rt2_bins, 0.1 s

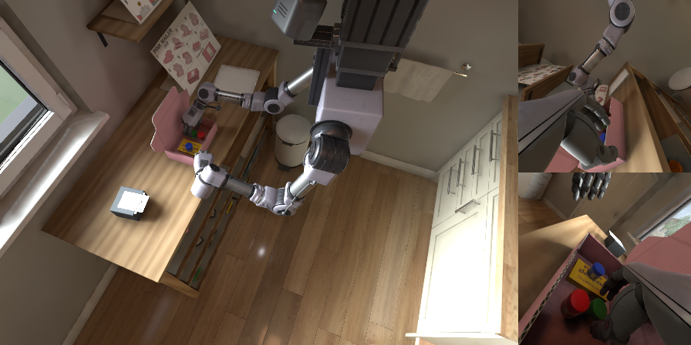R 649 -91 44, 23 10 -97, 38 91 18, 45, tips 15 17 124, 23 77 125, 5 77 125, -11 40 66, -27 38 60. L 509 121 122, 33 -34 -88, -5 93 -38, 35, tips 15 -21 125, 23 -71 125, 5 -72 125, -13 -72 121, -33 -73 110. Base. Camera 144 721 1286, 10 -46 -88, -98 -18 -2

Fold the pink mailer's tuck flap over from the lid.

0 128 128 141 128 128 128 136 128 128 128 128 128 128 128 128 128 128 128 128 128 128 128 128 128 128 128 128 128 160 128 128 128 128 128 128 128 128 128 128 128 128 128 128 128 128 128 128
